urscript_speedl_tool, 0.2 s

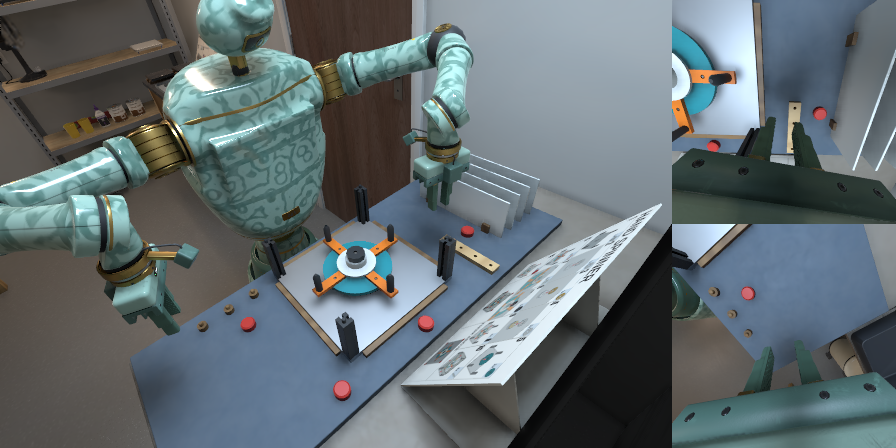R -339 453 332, 0 100 0, 31 0 -95, 30. L 169 496 622, 0 100 -1, 90 0 44, 24. Base. Camera 1452, -9 65 76, 99 13 0

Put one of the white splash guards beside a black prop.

speedl(in_tool([0.000, 0.000, 0.000, 0.00, 0.00, 0.00]), a=5) # right
rq_move(185) # right
speedl(in_tool([0.108, 0.231, 0.001, -0.01, 0.00, -0.36]), a=5) # left
rq_move(199) # left
set_base([0.000, 0.000, 0.00])
